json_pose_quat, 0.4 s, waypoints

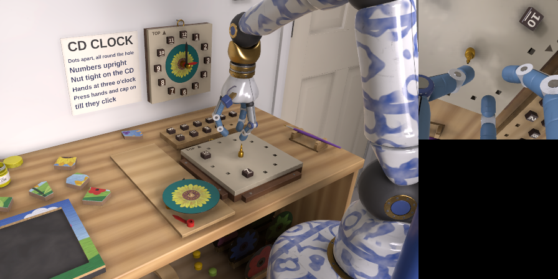R 457 16 88, 5 0 -100, 100 2 5, 36, tips 0 -26 147, 22 13 147, -22 13 147. Base. Camera -166 559 489, 71 -53 -46, -58 -81 3
{"arm": {"position": [0.457, 0.016, 0.088], "rotation": [0.017, 0.701, 0.712, 0.016], "gripper": 0.036, "thumb": [0.000, -0.026, 0.147], "index": [0.022, 0.013, 0.147], "middle": [-0.022, 0.013, 0.147]}, "base": [0.000, 0.000, 0.000]}

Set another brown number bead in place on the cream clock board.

{"arm": {"position": [0.606, -0.051, 0.072], "rotation": [0.000, 0.705, 0.709, 0.002], "gripper": 0.037, "thumb": [0.000, -0.027, 0.147], "index": [0.023, 0.013, 0.147], "middle": [-0.023, 0.013, 0.147]}}
